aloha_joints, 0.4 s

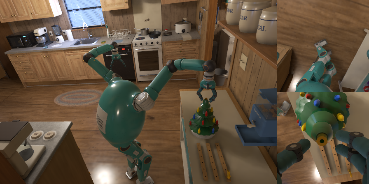R joints 138 18 91 95 61 102 143, 376 -481 302, 0 0 -100, 61 -79 0, 36, tips 0 -27 145, 12 26 147, -12 26 147. L joints 75 146 -54 111 -52 93 -32, 237 525 269, 0 0 -100, 89 -46 0, 126, tips 0 75 145, 12 -74 147, -12 -74 147. Torso joints 434. Base. Camera -457 -1080 1000, 42 74 -53, 83 -55 -12
[1.316, 2.551, -0.943, 1.936, -0.907, 1.619, -0.566, 1.00, 0.000, 0.075, 0.145, 0.012, -0.074, 0.147, -0.012, -0.074, 0.147, 2.410, 0.314, 1.590, 1.664, 1.063, 1.785, 2.497, 0.29, 0.000, -0.027, 0.145, 0.012, 0.026, 0.147, -0.012, 0.026, 0.147, 0.434, 0.000, 0.000, 0.000]

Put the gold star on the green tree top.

[1.317, 2.551, -0.944, 1.935, -0.906, 1.619, -0.567, 1.00, 0.000, 0.075, 0.145, 0.012, -0.074, 0.147, -0.012, -0.074, 0.147, 2.376, 0.492, 1.603, 1.642, 1.071, 1.703, 2.311, 0.31, 0.000, -0.029, 0.145, 0.012, 0.028, 0.147, -0.012, 0.027, 0.147, 0.434, 0.000, 0.000, 0.000]
